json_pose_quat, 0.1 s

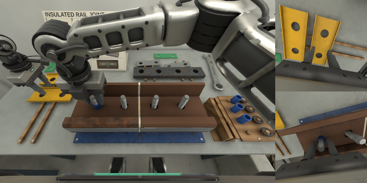R 309 149 132, 1 0 -100, 0 -100 0, 37. L 421 424 68, 0 1 -100, -100 0 0, 40. Base. Head 0 53. Camera 114 0 443, 60 0 -80, 0 -100 0
{"right": {"position": [0.309, 0.149, 0.132], "rotation": [0.002, -1.000, -0.002, -0.003], "gripper": 0.037}, "left": {"position": [0.421, 0.424, 0.068], "rotation": [0.003, -0.709, 0.705, 0.002], "gripper": 0.040}, "base": [0.000, 0.000, 0.000], "head": [0.000, 0.921]}

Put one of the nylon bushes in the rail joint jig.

{"right": {"position": [0.308, 0.150, 0.146]}}
